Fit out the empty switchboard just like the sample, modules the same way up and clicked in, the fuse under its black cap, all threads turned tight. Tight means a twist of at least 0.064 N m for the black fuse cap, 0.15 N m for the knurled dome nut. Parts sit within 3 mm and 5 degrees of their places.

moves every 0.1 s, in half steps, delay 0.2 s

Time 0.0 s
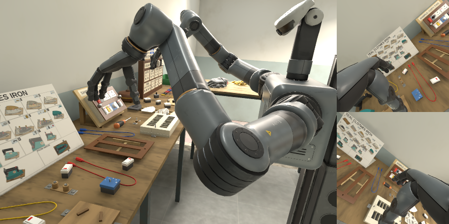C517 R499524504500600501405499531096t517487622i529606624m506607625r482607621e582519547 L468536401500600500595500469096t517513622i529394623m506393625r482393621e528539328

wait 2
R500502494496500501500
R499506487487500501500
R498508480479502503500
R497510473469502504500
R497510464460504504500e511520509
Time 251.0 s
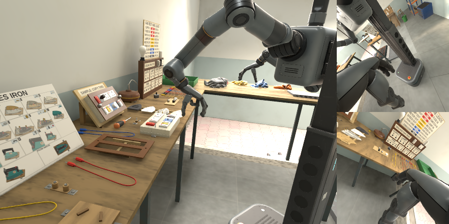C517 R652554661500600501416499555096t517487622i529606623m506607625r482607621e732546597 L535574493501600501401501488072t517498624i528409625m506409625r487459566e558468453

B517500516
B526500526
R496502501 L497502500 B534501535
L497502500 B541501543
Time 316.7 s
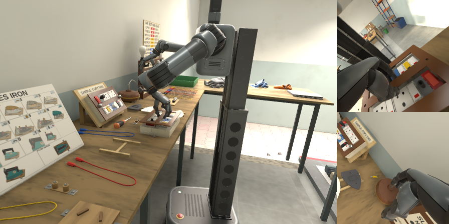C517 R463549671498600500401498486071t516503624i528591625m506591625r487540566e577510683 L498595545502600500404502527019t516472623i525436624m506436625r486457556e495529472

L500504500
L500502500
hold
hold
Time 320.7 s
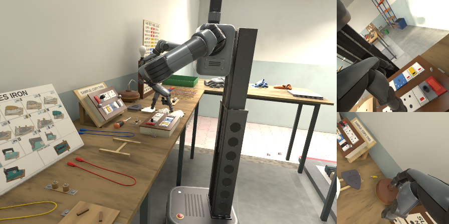C517 R464549671498600500401498486071t516503624i528591625m506591625r487540566e577510683 L498584545502600500404502527066t517509623i529397624m506456575r487460567e493524470

L480484508506486495500t500488500i499511500
L451492518514468492500t500488500i499512500
L421498529524448491500t500488500i499512500
L399502538533432491500t500489500i499512500
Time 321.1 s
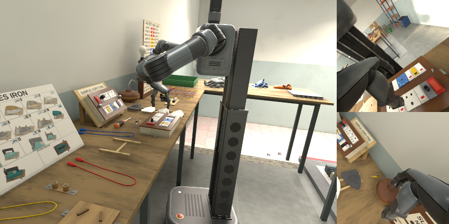C517 R464549671498600500401498486071t516503624i528591625m506591625r487540566e577510683 L495580546505600504402504519043t517495624i527414625m506456575r487460567e493522469

L389506542540424493500t500490500i499512500
L395520539540428499500t500492500i499512500
L412536535534438504500t500493500i499505500
L444548525522458507500t500491500i499505500
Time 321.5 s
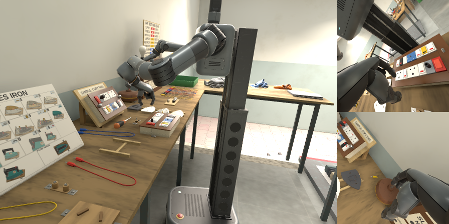C517 R463549671498600500401498486071t516503624i528591625m506591625r487540566e577510683 L472581556501595531405511470023t517482624i526429625m506456575r487460567e497525466

L471554513513478505500t501499499i500504499e515524505
L488546505506490503500t500501500i500502500
L497530503t500497500
L500514500i500503499m500500499
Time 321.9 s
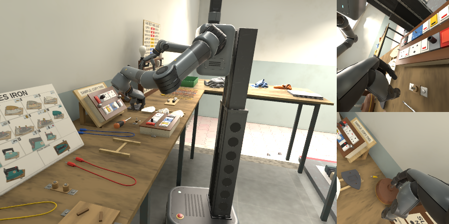C517 R464549671498600500401498486071t516503624i528591625m506591625r487540566e577510683 L461591561489590543416515447013t517475623i525436625m506456575r487460567e502532466

Lt500499500i500500501m500500499
Lt500499500i500501500m500501500
L500500500t500498500i500498500m500500501
hold
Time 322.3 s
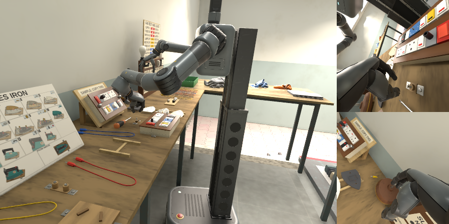C517 R464549671498600500401498486071t516503624i528591625m506591625r487540566e577510683 L461594561488589543417515447011t517474624i525437625m506456574r487460567e503534467

L500504500t500498500i500499500
L500510500
L500522497
L500532497
L500538497
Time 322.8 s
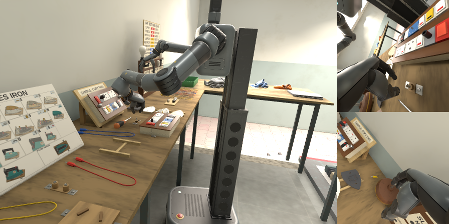C517 R464549671498600500401498486071t516503624i528591625m506591625r487540566e577510683 L461596561488589543417515447009t517471624i525436625m506456575r487460567e503534468

L500538497
L500528497
L499516499501500501500
L499508499
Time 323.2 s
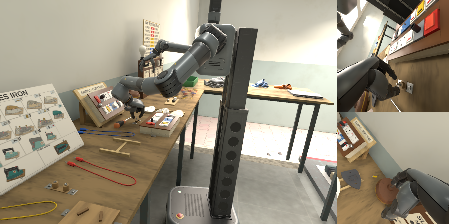C517 R463549671498600500401498486071t516503624i528591625m506591625r487540566e577510683 L461604560488589543417515447009t517472624i525436625m506456575r487460567e504537470

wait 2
L500500500t500496500i500504500
Lt500495500i500505500
Lt500495500
Lt500495500i500505500
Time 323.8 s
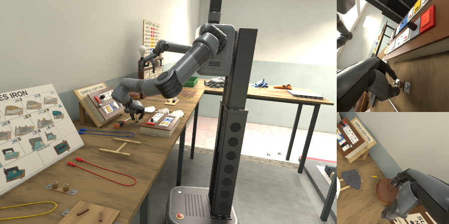C517 R464549671498600500401498486071t516503624i528591625m506591625r487540566e577510683 L461605560488589544416515447008t517471624i525436625m506456575r487460567e504538470

Lt500496500i500505500
Lt500496500i500505500
Lt500495500i500506500
Lt500495500i500506500
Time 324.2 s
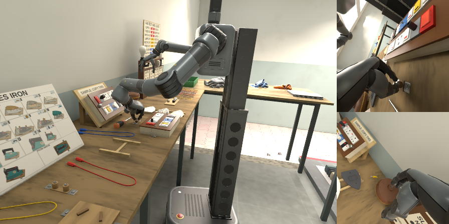C517 R464549671498600500401498486071t516503624i528591625m506591625r487540566e577510683 L461605560488589544416515447000t517465624i524443625m506456575r487460567e504538470

Lt500497499i499504498m500500499
Lt501493497i499508496m500500497r500499498
Lt502489495i499511494r500500497
Lm500500497
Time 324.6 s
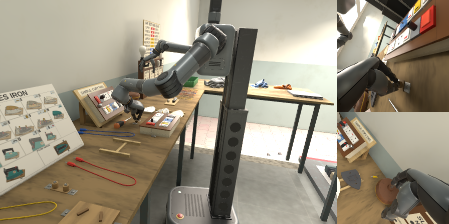C517 R464549671498600500401498486071t516503624i528591625m506591625r487540566e577510683 L461605560488589544416515447000t516463624i524446626m506456575r487460567e504538470

L500498500t502489496i499511495m500500497r500500497
L500492500t502493498i499507497m500500497r500500497
L500480500t503496499i500505499m500500497
L500466500m500500497r500500497
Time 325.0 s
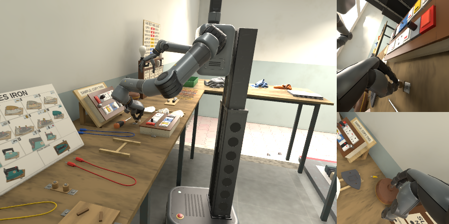C517 R464549671498600500401498486071t516503624i528591625m506591625r487540566e577510683 L461605560488589544416515447000t516461623i524447624m506456572r487460564e504538470

L500458500t503495499m500500497
L500452500m500500497r500499498e494480484
L501446499e492478483
L503446500e494480484
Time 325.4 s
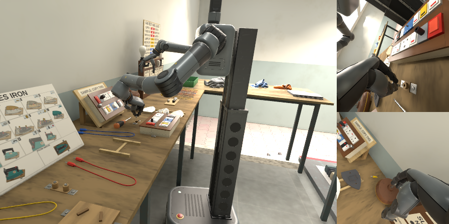C517 R463549671498600500401498486071t516503624i528591625m506591625r487540566e577510683 L461599560488589544417514447000t516462623i524447625m506456568r487460560e504536468

L506448495497502497500
L518450481493508493500
L531458466489514491500
L547472448481520488500t502494498i500507497r500499499
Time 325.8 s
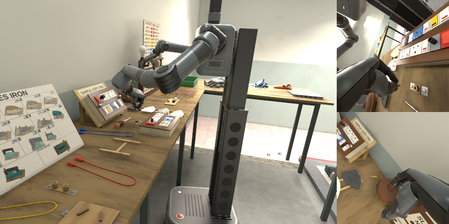C517 R464549671498600500401498486071t516503624i528591625m506591625r487540566e577510683 L461587559488590543416514447000t517461623i524447625m506456566r487459559e502531464

L562486435474526486500t502492498i499508497m500500499
L569500431470530485500t502491497i499509496m500499498r500499498
L565514435471528486500t502490497i499510496
L553530446475522490500t501491497i499509496
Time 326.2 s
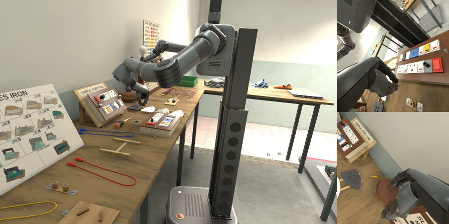C517 R463549671498600500401498486071t516503624i528591625m506591625r487540566e577510683 L472580548501595531411515458000t516461623i524448625m506456566r487458558e503525459

L537538461482516492500t502490497i499510496m500500499
L521530481490510495500
L507520493
L503510497t503490496i499511495
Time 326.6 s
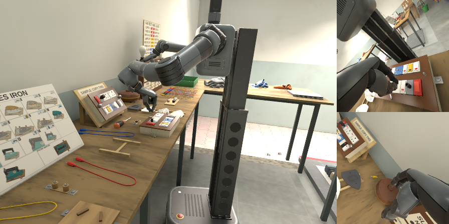C517 R464549671498600500401498486071t516503624i528591625m506591625r487540566e577510683 L484586536512599512406515470000t516458622i524450624m506455564r486458557e504523457

hold
Lt502494498i499506497m500499498r500499498
Lt501500500i500501500m500499500r500499499
Lm500501502r500500502
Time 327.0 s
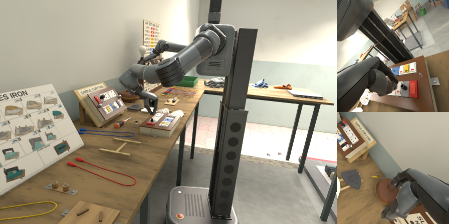C517 R463549671498600500401498486071t516503624i528591625m506591625r487540566e577510683 L485588535513599511405515472000t515458622i524450624m506455563r486458557e504524457

Li500501500m500501504r500501504
L500496500m500501504r500502504
L500484500m500501503
L500468500m500501502
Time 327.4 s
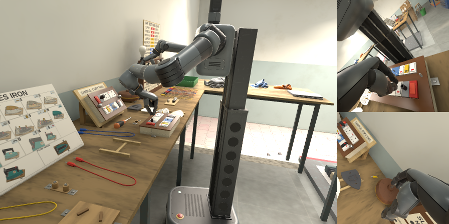C517 R463549671498600500401498486071t516503624i528591625m506591625r487540566e577510683 L485588535513599511405515472000t515460623i524449625m506455565r486457558e504524457

L501448499m500500502r500500501
L501438499
L500448500i500502499
L501468501
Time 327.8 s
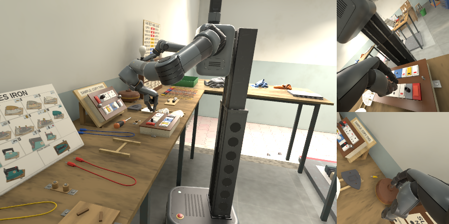C517 R463549671498600500401498486071t516503624i528591625m506591625r487540566e577510683 L485581535513599511405515472000t515460623i524449625m506456568r487459560e504521456

L500486500
hold
hold
hold
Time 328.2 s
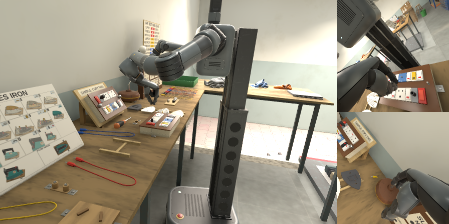C517 R464549671498600500401498486071t516503624i528591625m506591625r487540566e577510683 L485573535513599511405515472000t515460623i524449624m506456569r487459561e503518454

Li500501500
Lt501506502i501490503
Lt499524503i502471504m500501502r500501502
Lt501538502i504456501m500501505r500501503
Lt502541499i504457497m500500505r500501505
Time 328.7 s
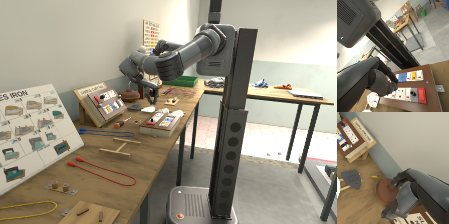C517 R464549671498600500401498486071t516503624i528591625m506591625r487540566e577510683 L485573535513599511405515472000t516462624i524445626m506456569r487459561e503518455

Lt502533496m500500504r500500504
Li502486496r500500503
Lt500510497m500500501
hold
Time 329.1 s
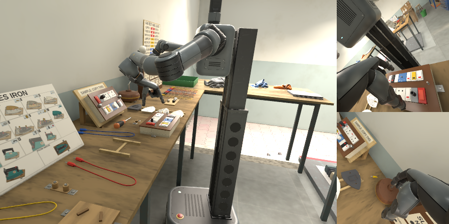C517 R464549671498600500401498486071t516503624i528591625m506591625r487540566e577510683 L485574535513599511405515472062t517506624i529398625m506456574r487460566e503518455

Lt499500500i500501500
L498500507497496500500t500488502i499511502
L495502521490490501500t500484500i499516500
L487508545479480501500t500484496i498515497
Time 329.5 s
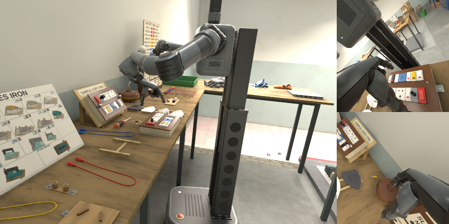C517 R464549671498600500401498486071t516503624i528591625m506591625r487540566e577510683 L485574535513599510405515471069t517512622i529396624m506456575r487460567e503518455

L479512571466468499500t500487490i499512491
L471516592458458495500t500487485i499511485
L467518603452452492500t500489489i499511488
L469526602452452487500t500489493i499510493e444506614
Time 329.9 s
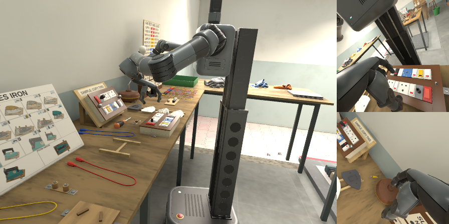C517 R464549671498600500401498486071t516503624i528591625m506591625r487540566e577510684 L481576546514599493413508452039t517491617i527416619m506456575r487460567e497521463

L472538594455454484500t500490498i499510498
L480550573467462487500t500494499i499505499
L487558548479474492500i499505500
L492562524490486495500i500504500
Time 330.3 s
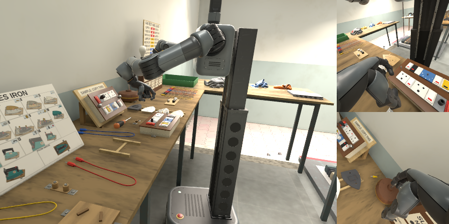C517 R463549672498600500401498486071t516503624i528591625m506591625r487540566e577510684 L475582567531589466435494424019t517478608i526429609m506456575r487460567e485523488

L497564508497494497500
L500560500t500498500
L500552500t500501500
L500540500t500498499i500503499m500500499r500500499
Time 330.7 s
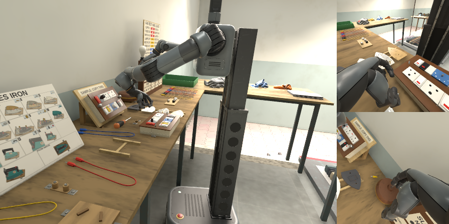C517 R464549671498600500401498486071t516503624i528591625m506591625r487540566e577510684 L474596571539584463442491419015t517477608i526434609m506456575r487460567e485528500

L500526500t500498500i500500499m500499500r500501500
L501514499t500499500i500501500m500499500r500500499
L501504499t500499501i500498501m500500501r500500501
Lt500499500i500499501
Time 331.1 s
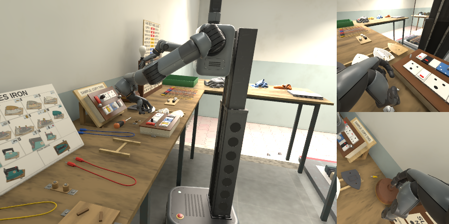C517 R463549671498600500401498486071t516503624i528591625m506591625r487540566e577510683 L474604571538585463442491419013t517475607i526435608m506456574r487460566e487531504

hold
hold
L500502500
L499506501501498501500
L499512501500496503500
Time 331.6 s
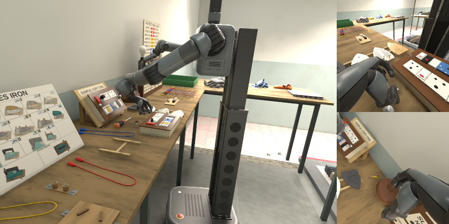C517 R463549671498600500401498486071t516503624i528591625m506591625r487540566e577510683 L474604571538585463442491419012t517473607i526434609m506456575r487460567e487531504

L497518500499494501500
L499518501
L499516501500498500500
L500518500
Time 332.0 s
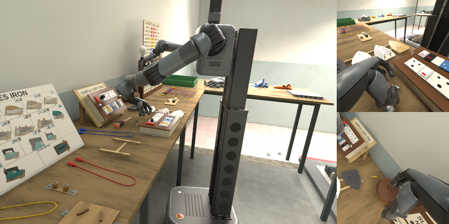C517 R464549671498600500401498486071t516503624i528591625m506591625r487540566e577510683 L474607571538585464445490417012t517473607i526434609m506456575r487460567e488532504

L500520500
L500520500
L500518500
L500514500
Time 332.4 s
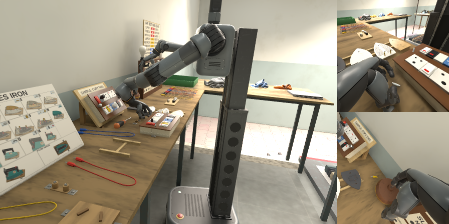C517 R464549671498600500401498486071t516503624i528591625m506591625r487540566e577510683 L473611572539585464445490417012t517473607i526434609m506456575r487460567e489534506

L500510500
hold
hold
hold
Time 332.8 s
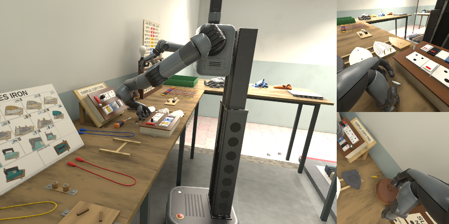C517 R464549671498600500401498486071t516503624i528591625m506591625r487540566e577510683 L473613572538586465445490417012t517473607i526434609m506456575r487460567e489535508

Lt500497500i500504500
Lt500495500i500505500
Li500505500
Li500505500
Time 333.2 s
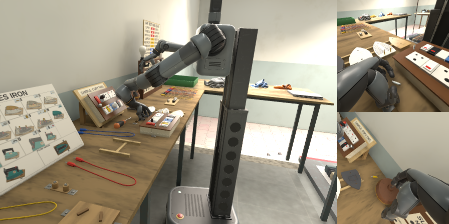C517 R464549671498600500401498486071t516503624i528591625m506591625r487540566e577510683 L473613572538586465445491417010t517472607i526436609m506456575r487460567e489535508

Li500505500
Lt500499500i500505500
Lt500498500i500505500
Lt500497500i500505500
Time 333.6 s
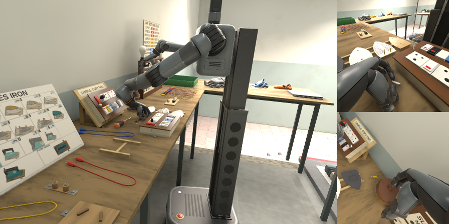C517 R464549671498600500401498486071t516503624i528591625m506591625r487540566e577510683 L473613572538586465445491417003t518468607i525442609m506456575r487460567e489535508

Lt500496500i500505500
Lt500496500i500504500
Lt500496500
Lt500501500i500501499
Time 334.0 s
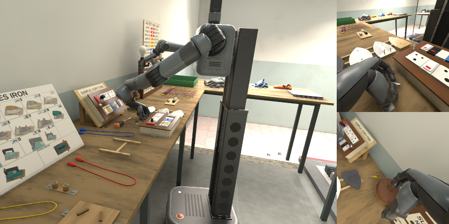C517 R464549671498600500401498486071t516503624i528591625m506591625r487540566e577510683 L473613572538586465445491417000t518465608i524448609m506456575r487460567e489535508

Lt500499499i500503498m500500499r500500499
Lt500496498i499506496m500500497r500500497
hold
L499506496m500500497r500500497
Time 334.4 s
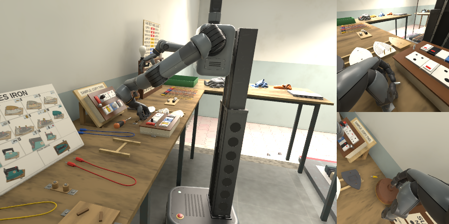C517 R464549671498600500401498486071t516503624i528591625m506591625r487540566e577510683 L473613572538586465445491417000t518465608i524449609m506456575r487460566e489535508

L499506496m500500497r500500497
Lm500500497r500500497
Lm500500497r500500497
hold
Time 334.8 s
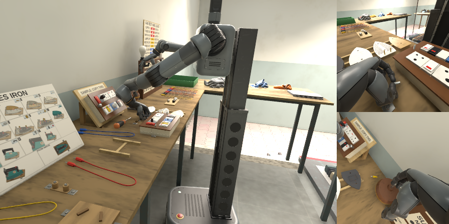C517 R464549671498600500401498486071t516503624i528591625m506591625r487540566e577510684 L474613572538586465445491417000t518465607i524449609m506456571r487460563e489535508

L499502496m500500497r500500497
L499500496e494494497
L499494496e495492494
L500488497m500500497r500499498
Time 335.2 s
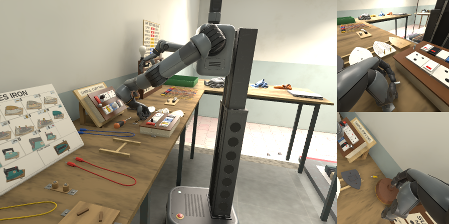C517 R464549672498600500401498486071t516503624i528591625m506591625r487540566e577510684 L473613572538585465445490417000t518465607i524449609m506456568r487460560e489535508

L501484501i500505497
L501484501t501497499i500503498m500499499r500498500
L500488500t501498499m500500502r500499502
L499490499m500500503
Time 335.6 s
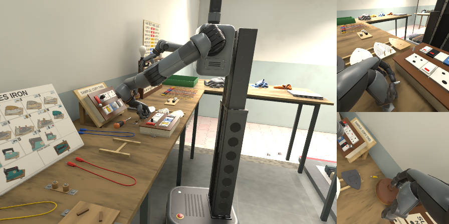C517 R463549671498600500401498486071t516503624i528591625m506591625r487540566e577510684 L473611572538585464445490417000t517465607i524449609m506456565r487459557e488533506

L500484500r500500502
L501474499
L501464499
L500456500
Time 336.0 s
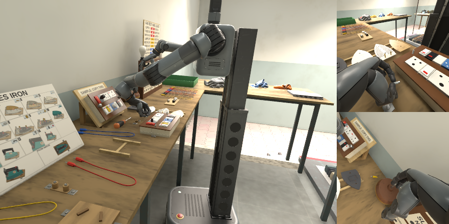C517 R463549671498600500401498486071t516503624i528591625m506591625r487540566e577510684 L473607572538585464445490417000t517465607i524449609m506456567r487458560e488533505

L500454500
L501460499
L500472500
L500482500m500500501r500501501
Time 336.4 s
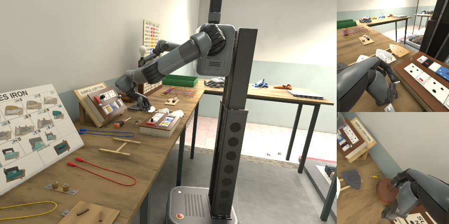C517 R464549671498600500401498486071t516503624i528591625m506591625r487540566e577510683 L474598571538585464445490417000t517465607i524449609m506456567r487458560e486530500

hold
L500498500
hold
hold
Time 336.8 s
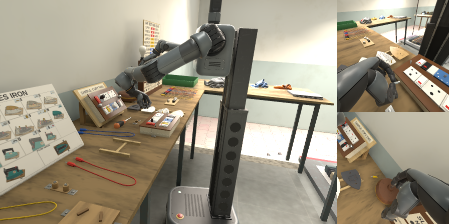C517 R464549671498600500401498486071t516503624i528591625m506591625r487540566e577510683 L474595571538585464445490417000t517465607i524449609m506456568r487459561e486529499

L500494500e496492496
L500486500e495490494
L501474499e495488488
L501464499503500500500
L505464490508502506500
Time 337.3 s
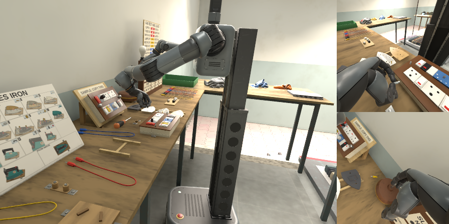C517 R463549671498600500401498486071t516503624i528591625m506591625r487540566e577510684 L474593571538585464445490417000t517465607i524449609m506456568r487459561e485528498

L507470478515506513500
L511480465526510522500
L516490453537514528500
L521496443543518532500
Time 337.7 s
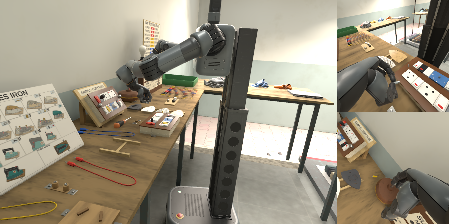C517 R463549672498600500401498486071t516503624i528591625m506591625r487540566e577510684 L474586569531591471443493418000t517465607i524449609m506456568r487459561e485525490

L521498440547518533500
L520500439550518530500
L521502437548518529500
L521502437550518528500t501497499i500504497
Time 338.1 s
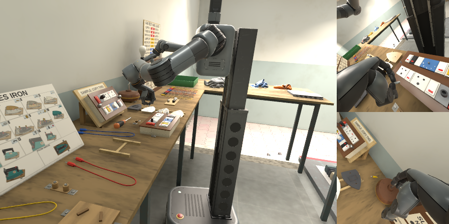C517 R463549671498600500401498486071t516503624i528591625m506591625r487540566e577510684 L478585557505600502433505426000t517465607i524449609m506456568r487459561e496526467

L521504437551518526500m500500499r500499499
L521504437553518525500t501496499i500505497m500500498r500499498
L520506439553518522500t501495498m500500497
L515514448545516516500r500499497
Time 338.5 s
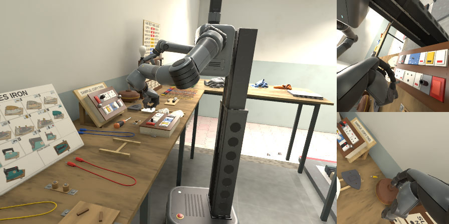C517 R464549671498600500401498486071t516503624i528591625m506591625r487540566e577510684 L482585545487590541422516439000t518465607i524449609m506456568r487459561e517523447

L510522461535512511500m500499498e540506490
L505524476521508508500m500499498
L503520489510504505500t501497499i500504497m500500499
L503512497i500503498m500501501r500501501
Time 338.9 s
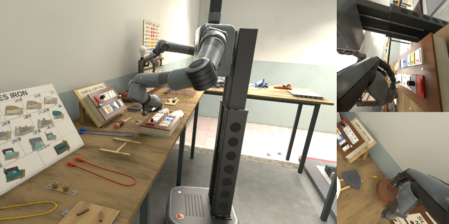C517 R464549671498600500401498486071t516503624i528591625m506591625r487540566e577510683 L485587535482572567414522454000t517465608i524449609m506455565r486457557e531522441

Lm500501503r500501502
Lr500501503
Lt500498499m500500503
hold
